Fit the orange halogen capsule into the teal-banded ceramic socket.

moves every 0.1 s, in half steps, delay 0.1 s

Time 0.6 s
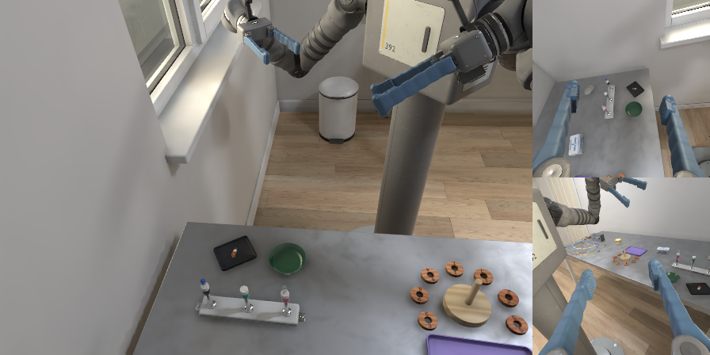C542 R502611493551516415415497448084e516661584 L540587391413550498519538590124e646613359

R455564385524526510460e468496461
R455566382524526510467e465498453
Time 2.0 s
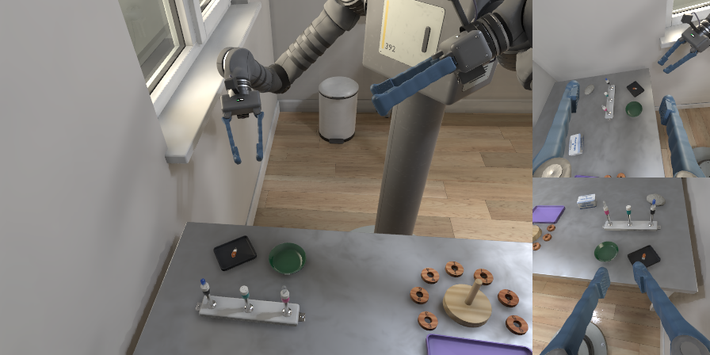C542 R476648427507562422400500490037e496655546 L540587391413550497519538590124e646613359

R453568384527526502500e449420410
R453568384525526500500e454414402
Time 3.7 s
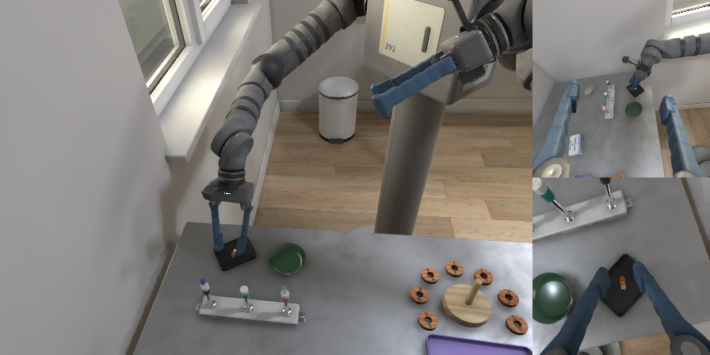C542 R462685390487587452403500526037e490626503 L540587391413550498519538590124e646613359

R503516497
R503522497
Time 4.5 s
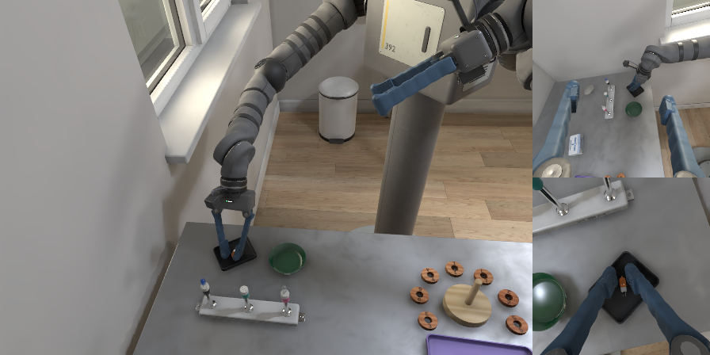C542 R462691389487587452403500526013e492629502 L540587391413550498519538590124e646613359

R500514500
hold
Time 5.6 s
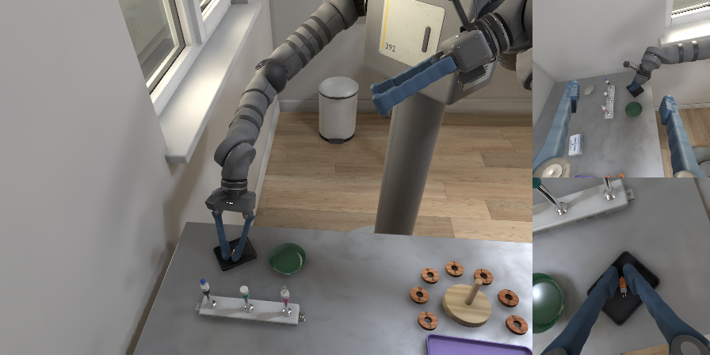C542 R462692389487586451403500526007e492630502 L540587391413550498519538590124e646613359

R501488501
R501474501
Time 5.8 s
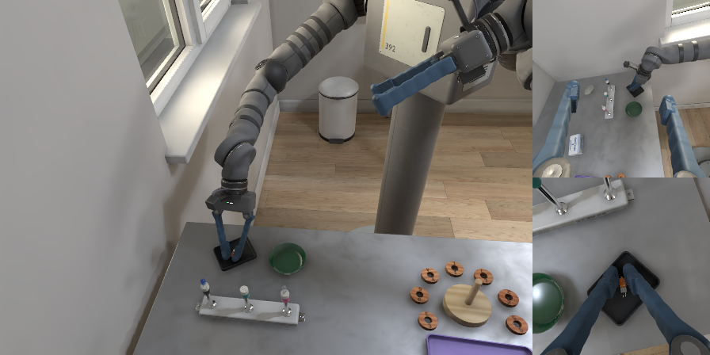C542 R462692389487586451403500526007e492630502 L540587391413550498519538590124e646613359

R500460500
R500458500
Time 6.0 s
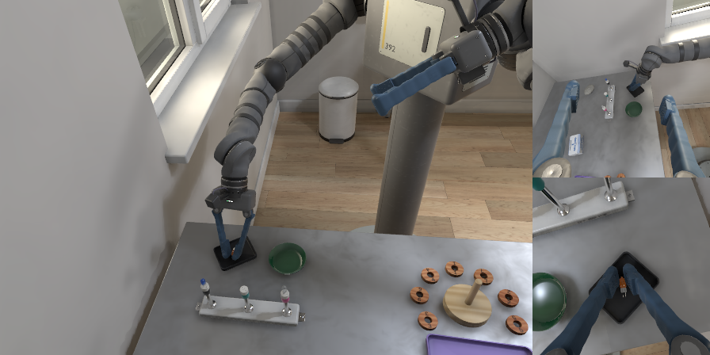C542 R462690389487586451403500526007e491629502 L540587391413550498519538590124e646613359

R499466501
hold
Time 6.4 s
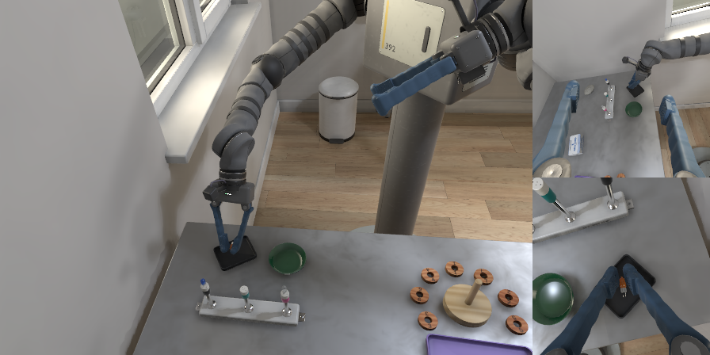C542 R462685390487586451403500526007e490626503 L540587391413550498519538590124e646613359

hold
hold
R509498497500494500500 L500500500500500500460
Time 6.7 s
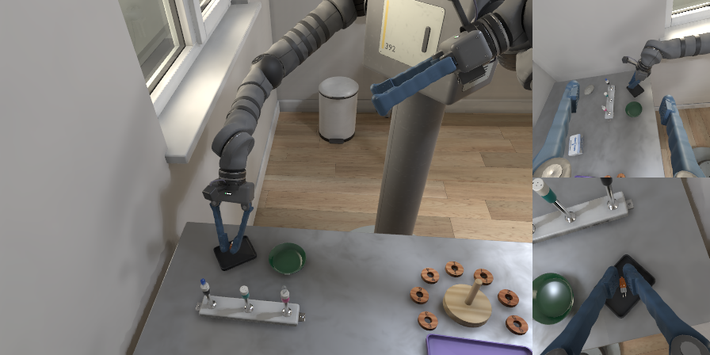C542 R462684390487586451403500526007e490626503 L540587391413550498519538590124e646613359

R520498495500486500500 L500500500500500500460
R533498493500478500500 L500500500500500500460
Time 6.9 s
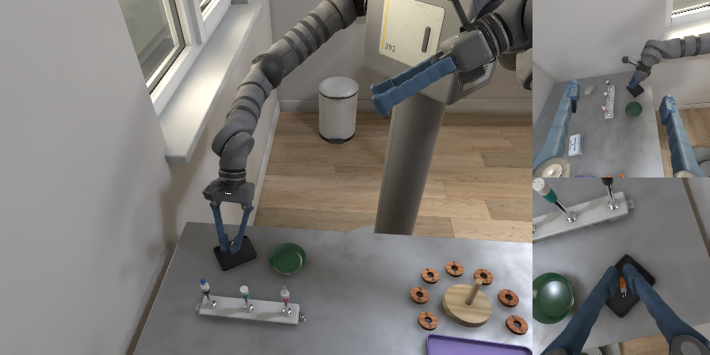C542 R463684389488586451403500524007e490626503 L540587391413550498519538590124e646613359

R545498492500474500500
R554500492500472500500 L500500500500500500460
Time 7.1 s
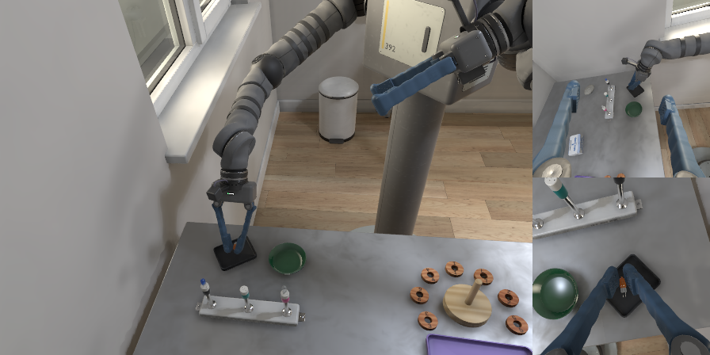C542 R466684389491586450402500518007e490626503 L540587391413550498519538590115e646613359

R561500491501470499500 L500500500500500500460
R562500489501470499500 L500500500500500500460
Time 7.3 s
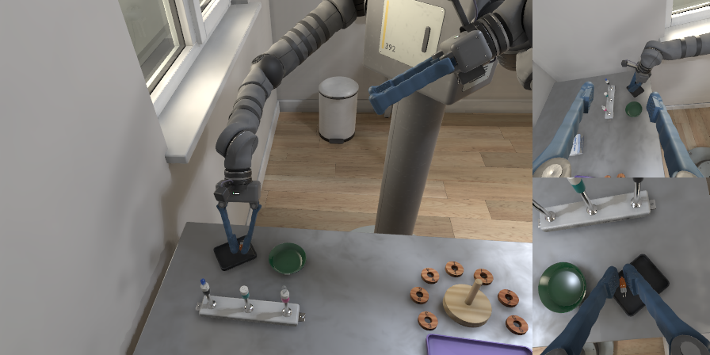C542 R470684388494586450401500511007e489626503 L540587391413550498519538590084e646613359

R567500488501470499500 L500500500500500500460
R565500489500470500500 L500500500500500500460
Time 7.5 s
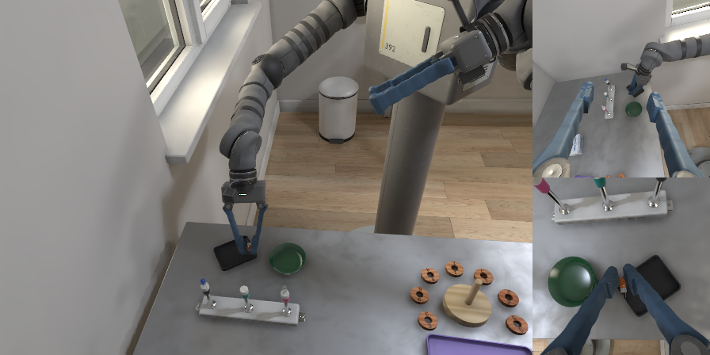C542 R475684387499587450400500502007e490626502 L540587391413550498520538590079e646613359

R565500489500470500500 L500500500500500500470
R565500489500470500500
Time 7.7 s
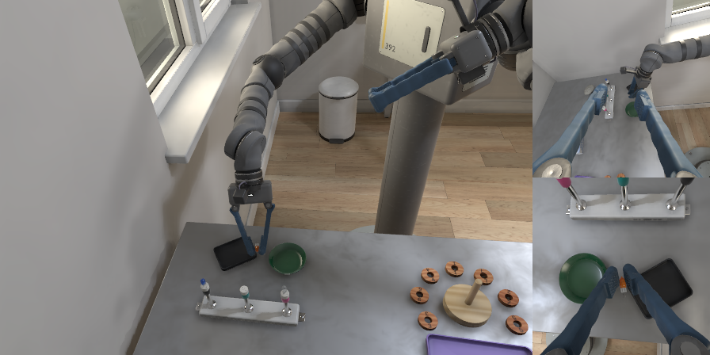C542 R480684386503587450400500494007e490626502 L540587391413550498520538590044e646613359

R567500488499470499500
R567500488499470499500
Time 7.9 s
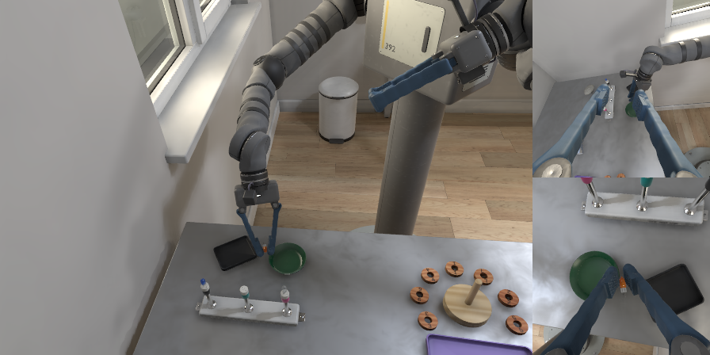C542 R486684386507587451401500485007e491626501 L540587391413550498520538590038e646613359

R565500489501470499500
R564500491501470499500
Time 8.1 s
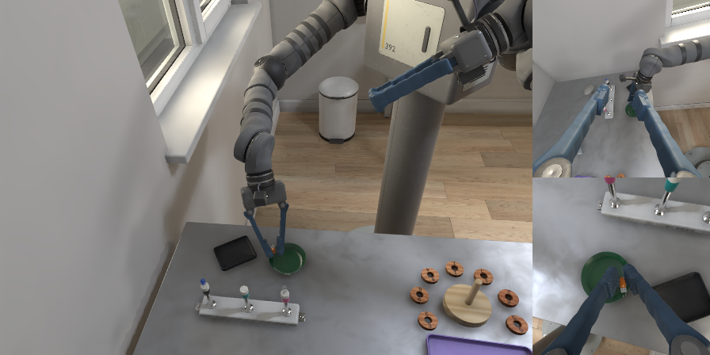C542 R491684385511586451403500477007e491626500 L540587391413550498520538590038e646613359

R562500489501470499500e516502479
R565500489500470500500
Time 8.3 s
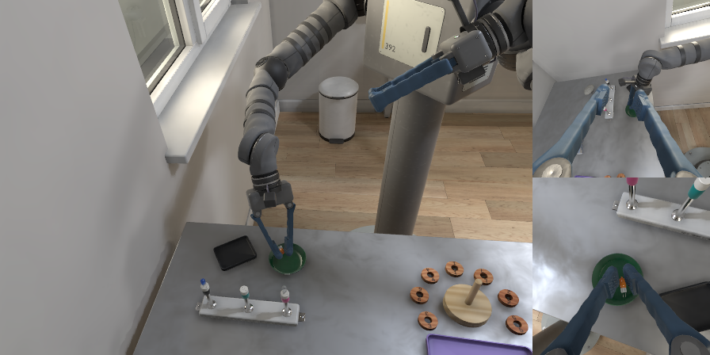C542 R496684384516587453405500469007e492626498 L540587391413550498519538590038e646613359

R565500489500470500500
R565500489500470500500
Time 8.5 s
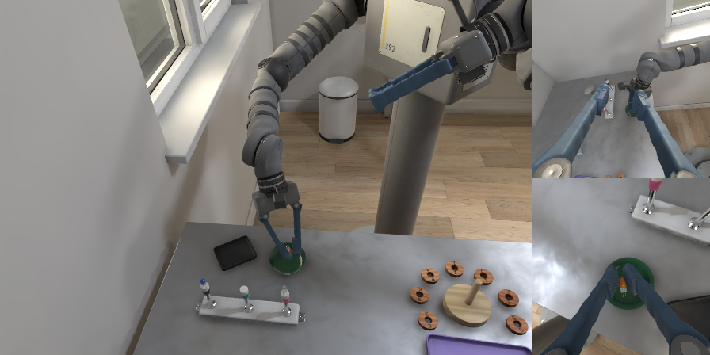C542 R501684383520587454408500461007e494626497 L540587391413550498519538590038e646613359

R565498489500470500500 L500502500
R564500491500472500500 L501518493504504499500
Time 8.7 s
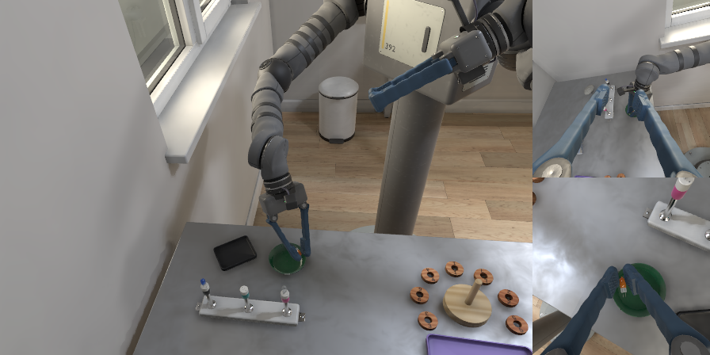C542 R507684382523587456412500453007e495626495 L540587391413550498519538590038e646613359

R565498489500472500500 L503540489509508494500
R565500489500472500500 L504568479511514492500
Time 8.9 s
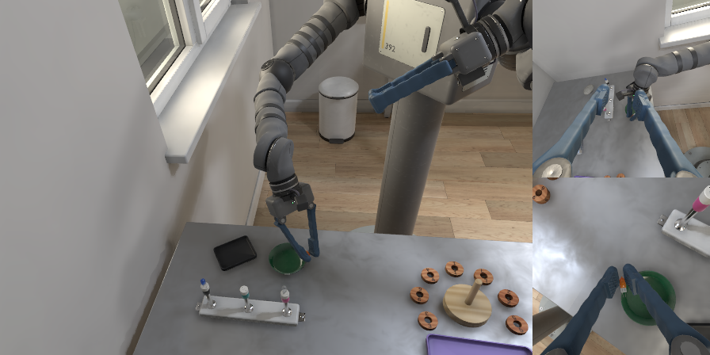C542 R512684381527587458416500446007e496626493 L540588390413550499520537591038e647613359

R565500489500470500500 L506590472514518489500e538570533
R564504491500470500500 L507610465516518487500e541580541
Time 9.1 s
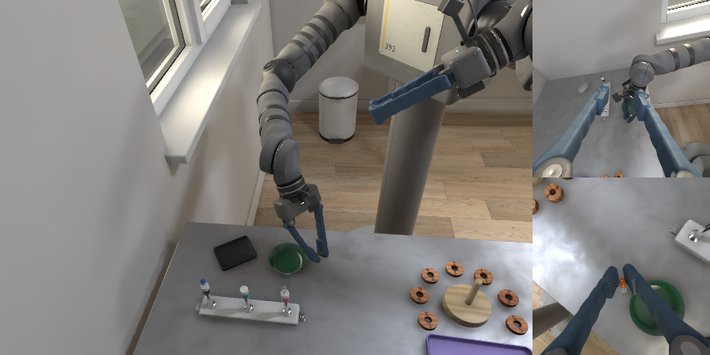C542 R517684380530587460420500440007e498625491 L540594389415552504525534591038e649617361

R564508491501470499500 L509622460517518486500e541578544
R561514491501470499500 L510630459516518485500e539566543
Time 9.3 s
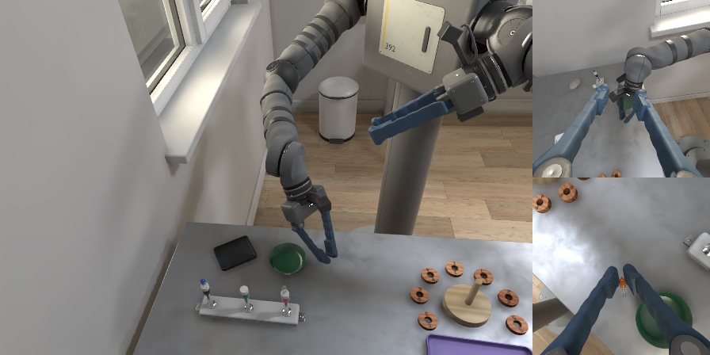C542 R523684380533587463426500433007e500625488 L541603386417555511531528591038e652624364

R558520491501470499500 L512632458514518483500e536552540
R542528495500474500500 L512634458511518483500
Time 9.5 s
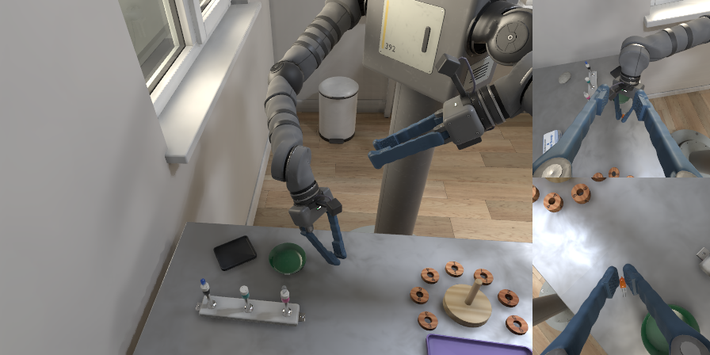C542 R528685379536587466432500427007e503624485 L541613382420557518537523590038e656630368

R528534497500478500500 L510634459511518483500
R513532499 L510634456510518482500
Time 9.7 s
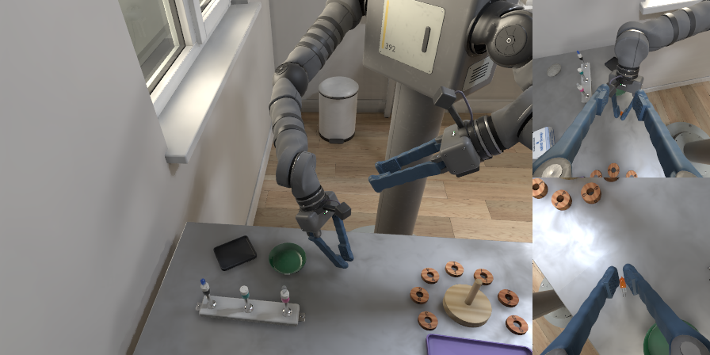C542 R531688378539587469437500422007e506624482 L542624379424560525543518589038e658634371

R504526499 L510632456512518480500e506506506
R500518500 L510620459510518479500e494498497
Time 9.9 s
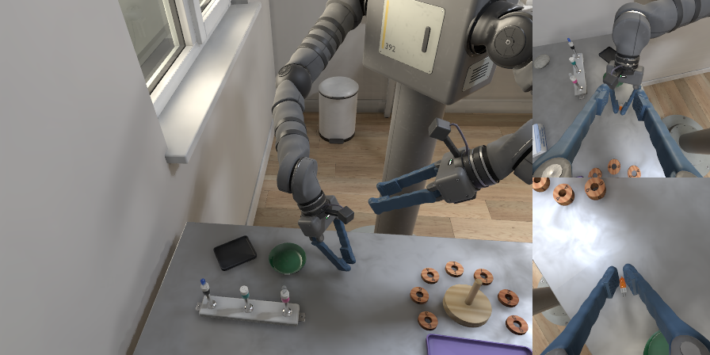C542 R532690378540587471440501420007e508625481 L543635375428563531548513587038e660635373

R499512501 L510602468509518480500
R499508501 L507578476506516483500
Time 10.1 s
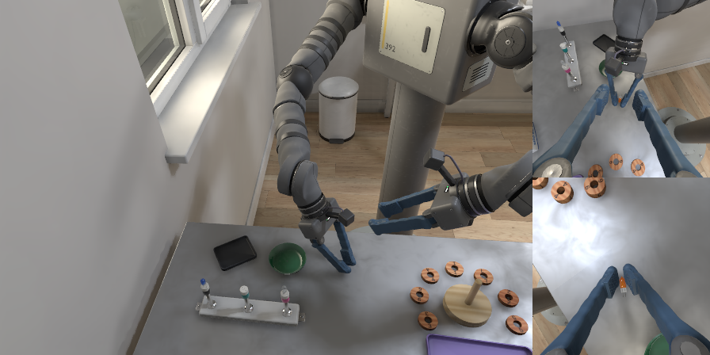C542 R532692378540587471441501419008e509625480 L544645372434565537553507584038e660636373

R500506500 L506556483504512484500
L504534490
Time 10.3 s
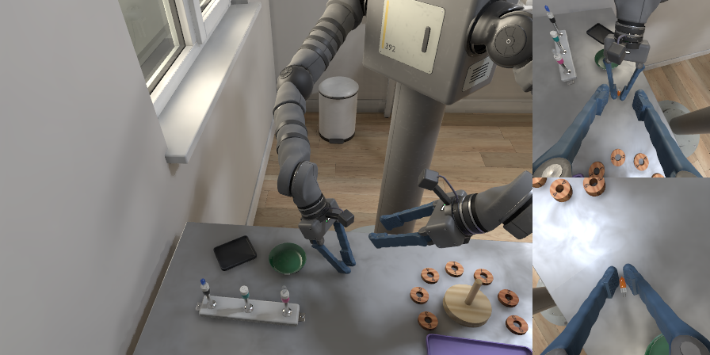C542 R532692379540587471441500419008e509626480 L545651370439567541558503582038e659635372

L503516494500504494500
R500502500
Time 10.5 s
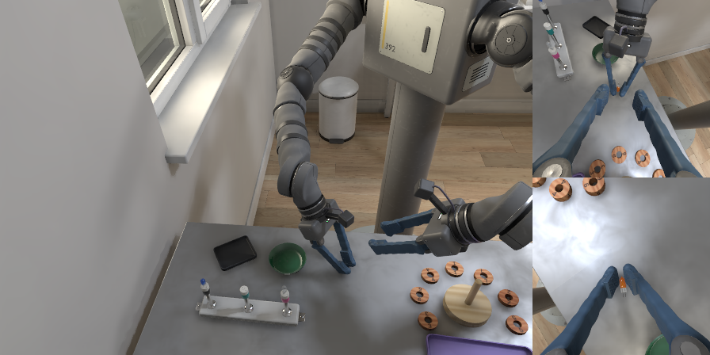C542 R532693378540587471441500420008e509626480 L545654369441569543559500581038e657634371

hold
hold
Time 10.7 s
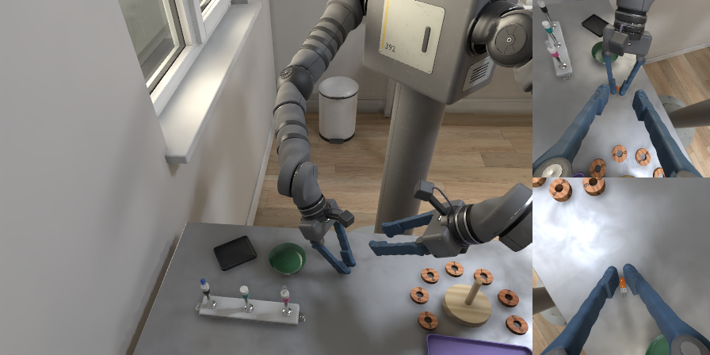C542 R532693378540587471441500420008e509626480 L545654369442569543560500580038e657633370

R500502500500500500510
R500502500500500500508
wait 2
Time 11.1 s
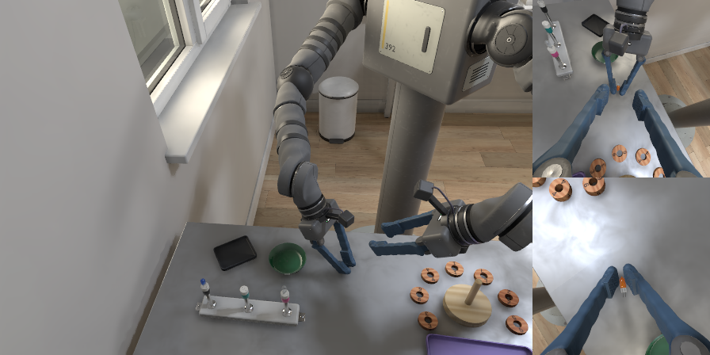C542 R532693378540587471441500420008e509626480 L545654369442569543560500580038e657633370

hold
hold
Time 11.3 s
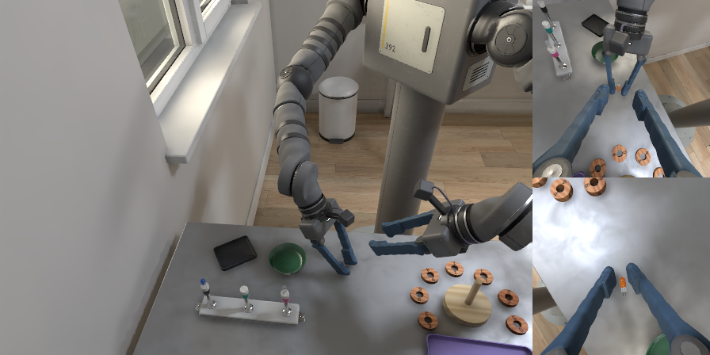C542 R532693379540587471441500420016e509626481 L545654369442569543560500580038e657633370

hold
R500496500
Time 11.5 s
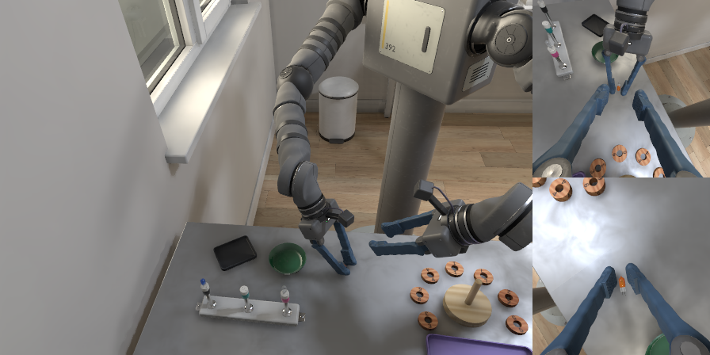C542 R532693379540587471441500420015e509626481 L545654369442569543560500580038e657633370

R499488499500500500522
R497476500
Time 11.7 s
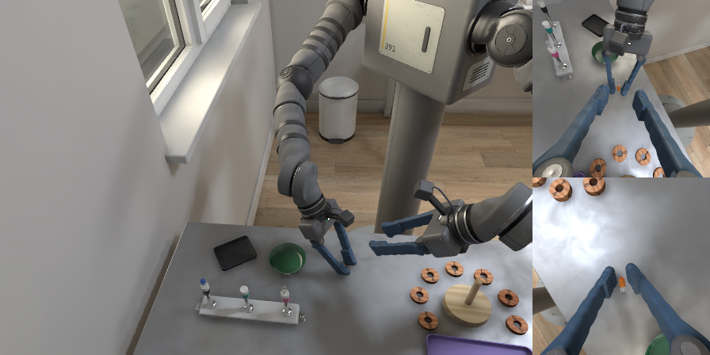C542 R532693379540587471441500420016e509626481 L545654369442569543560500580038e657633370

R494464503499500499500 L499502501
R491448506496508496500 L491510506
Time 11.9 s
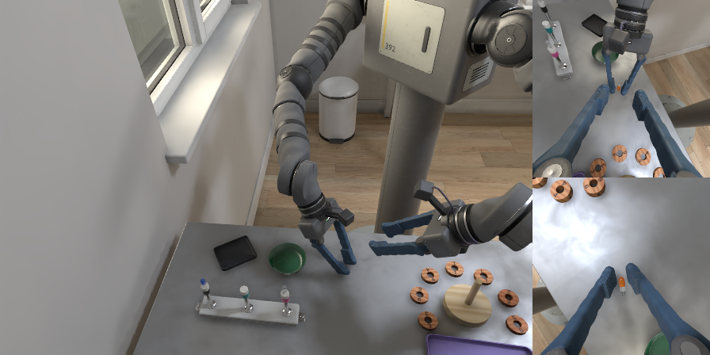C542 R532691378540587471441500420016e508625481 L545654369442569543560500580038e657633370

R489434508492518491500 L481522513
R484422513487528484500e444518566 L471536522
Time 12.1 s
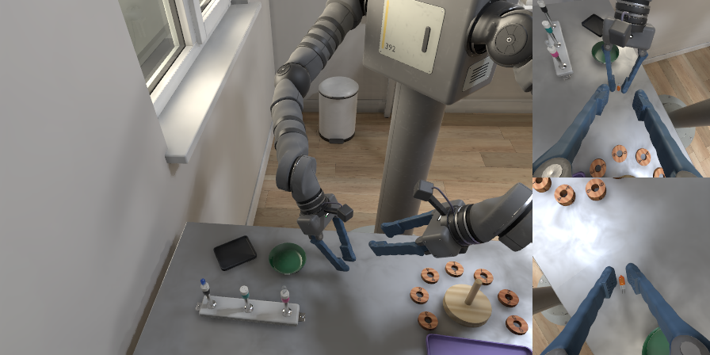C542 R531688379540586470440500420016e506624482 L545655369442569543560500580038e657634370

R479414521485534481500e440528581 L462550529
R471416531482538481500 L456560535
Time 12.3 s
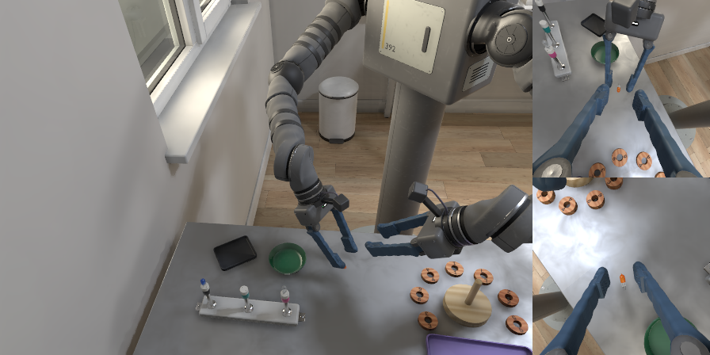C542 R530682380540584464435499424037e502625486 L543657371442569543560500580038e656635371

R466418542479538481500 L450568538
R460430553478540483500 L449574539
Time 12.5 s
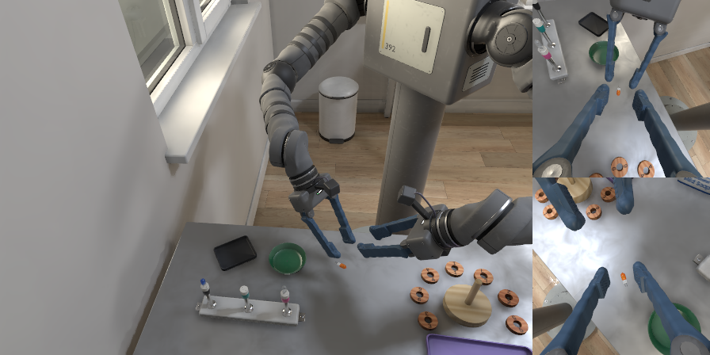C542 R528675382541580456427500432037e497627493 L539662373442569543560500580038e653638372

R454440562478540483500 L450578538e460550525
R453452569478540486500 L456576532e464548526
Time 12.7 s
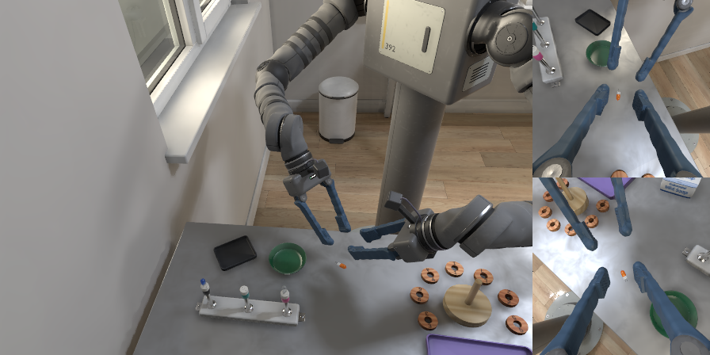C542 R525668385539575447420499440037e492631503 L535668376442569543560500580038e650642373

R451458573478538486500 L463572528e470542527
R451462576476538487500 L473562521e477532522
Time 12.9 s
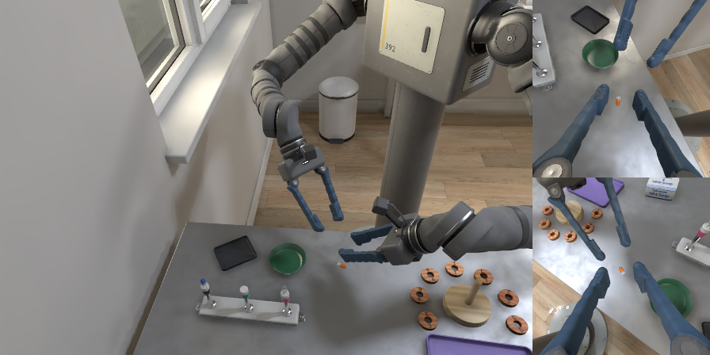C542 R521664391535570438413499450037e489635513 L531674379442569543560500580038e647646376

R450462574475538488500 L480552517
R448464576475538491500 L487536510
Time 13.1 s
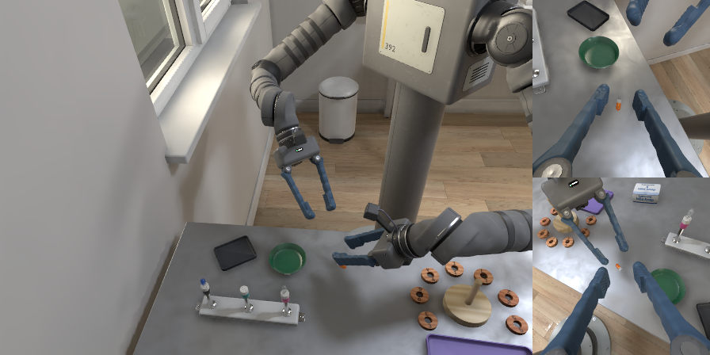C542 R517661397530565430408500460037e488639523 L529679381442569543560500580038e645649377

R448462576473538493500 L491522506
R448464576475540494500 L496512501
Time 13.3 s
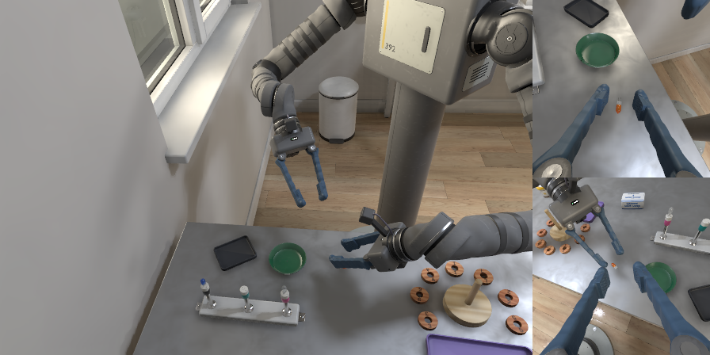C542 R513658403524559423405500470037e488643533 L527683382442569543560500580038e644651379

R450464574473540495500e540552606
R453468566475540497500e550556591 L500502500
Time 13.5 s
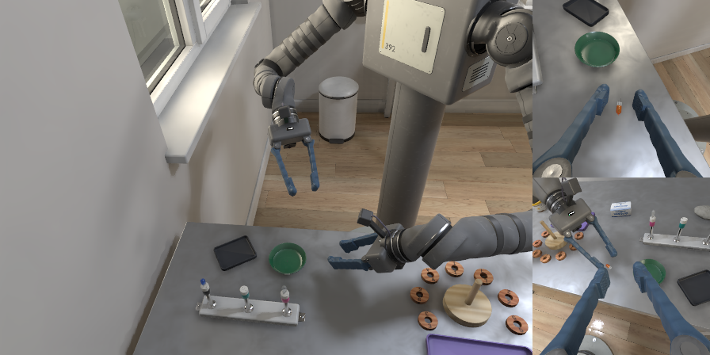C542 R509654409516552416402500481037e490647543 L527684383442569543560500580038e644651379

R458472558473538498500e559556577
R468476542476534501500e569562553
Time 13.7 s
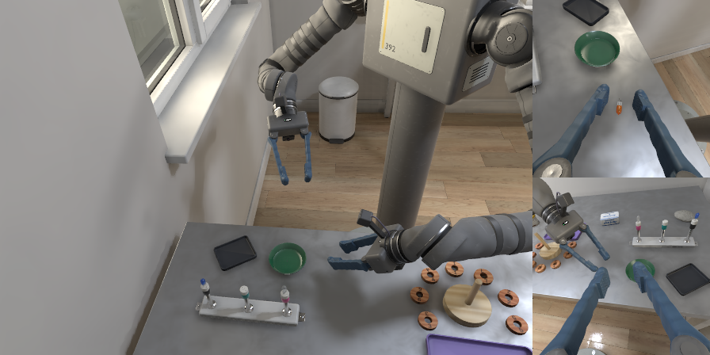C542 R505652415507546411400500492037e493651551 L527685383442569543560500580038e644651379

R477482531479528501500e609592517
R486490520487520501500e603584494
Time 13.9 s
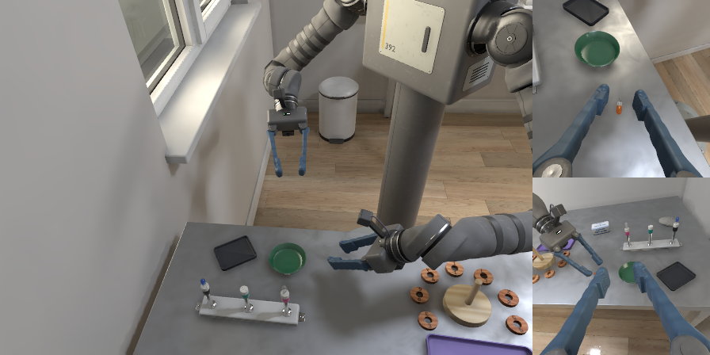C542 R502650419498540408400500502037e498656556 L527684383442569543560500580038e644651379

R491498511e575560488
hold
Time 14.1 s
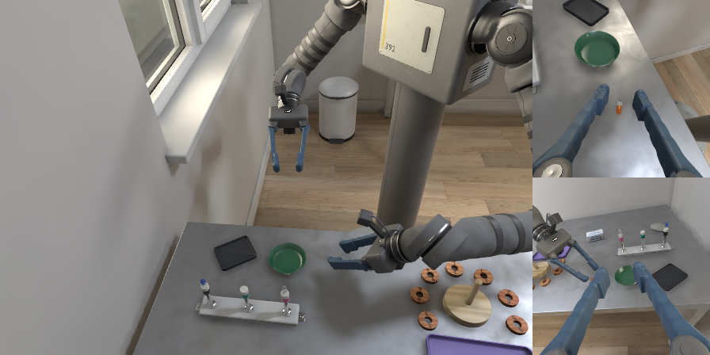C542 R500648421492535407400500509037e507664556 L527684383442569543560500580038e644651379

hold
hold
